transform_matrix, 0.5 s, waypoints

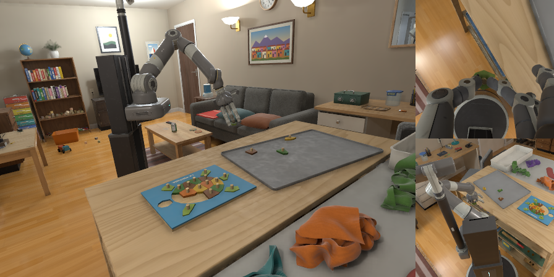R 556 61 108, 34 -2 -94, 6 -100 4, 7, tips 0 -17 176, 30 94 176, 0 13 179, -30 95 176. Base. Camera 515 -1363 476, -8 94 -32, 100 6 -8
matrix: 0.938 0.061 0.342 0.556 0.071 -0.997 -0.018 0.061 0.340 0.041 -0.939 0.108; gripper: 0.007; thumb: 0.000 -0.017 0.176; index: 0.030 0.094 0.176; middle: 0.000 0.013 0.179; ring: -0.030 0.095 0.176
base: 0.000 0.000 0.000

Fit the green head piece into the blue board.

matrix: 0.937 0.060 0.343 0.556 0.069 -0.997 -0.016 0.061 0.341 0.039 -0.939 0.109; gripper: 0.000; thumb: 0.000 -0.011 0.173; middle: 0.000 0.005 0.175
base: 0.051 -0.008 -0.311
